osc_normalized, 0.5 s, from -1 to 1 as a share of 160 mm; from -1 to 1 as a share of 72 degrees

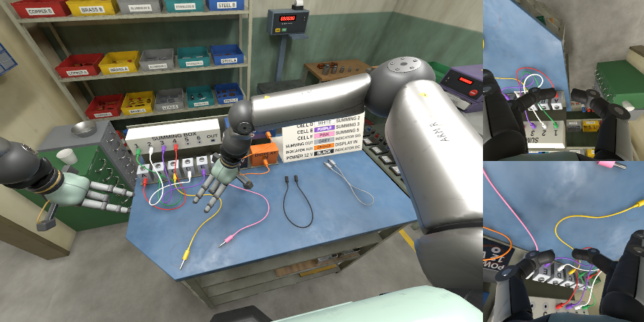R 532 -18 972, 12 23 -97, -70 71 8, 24, tips 0 -22 129, 23 101 130, 0 20 131, -23 102 129. L 491 343 1036, 21 -5 -98, 18 98 -1, 20, tips 0 20 129, 23 -103 129, 0 -18 130, -23 -102 129. Base. Camera 134 -13 1515, 68 -13 -72, -19 -98 0

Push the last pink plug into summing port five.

[-0.460, -0.023, -0.063, 0.004, 0.020, 0.548, 0.62, 0.000, 0.000, 0.000, 0.000, 0.000, 0.000, 0.000, 0.000, 0.000, 0.000, 0.000, 0.000, 0.000, 0.000, 0.000, 0.000, 0.000, 0.000, 0.67, 0.000, 0.000, 0.000, 0.000, 0.000, 0.000, 0.000, 0.000, 0.000, 0.000, 0.000, 0.000, 0.000, 0.000, 0.000]
